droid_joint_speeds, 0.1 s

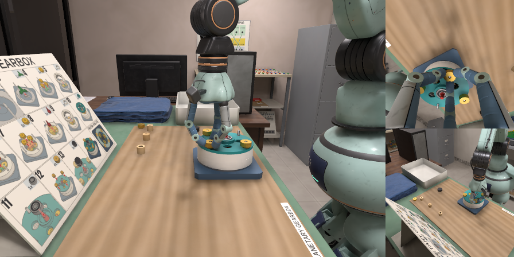R joints -29 16 119 -6 38 79, 345 204 90, -1 1 -100, 71 -71 -1, 18, tips 0 -17 145, 15 8 145, -15 9 145. Torso joints 270. Base. Camera 286 726 288, 18 -93 -31, -98 -19 1

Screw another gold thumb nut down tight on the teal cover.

[0.00, 0.00, 0.01, 0.00, -0.01, 0.99, 0.98, 0.000, 0.000, 0.000, -0.005, 0.011, -0.007, -0.007, -0.010, 0.008, 0.000, 0.000, 0.000, 0.00]
